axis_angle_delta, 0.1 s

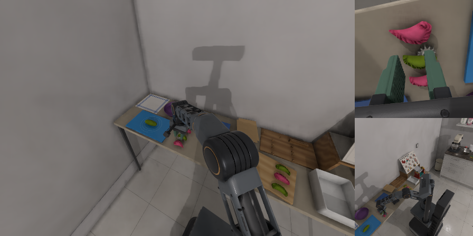R 402 455 96, -1 -1 -100, -8 100 -1, 28. Base. Head 33 44. Camera 9 212 669, 60 39 -69, 55 -84 0

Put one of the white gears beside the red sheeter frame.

position: 0.4 1.2 -0.8; rotation: 0.53 -0.85 0.00 0.5
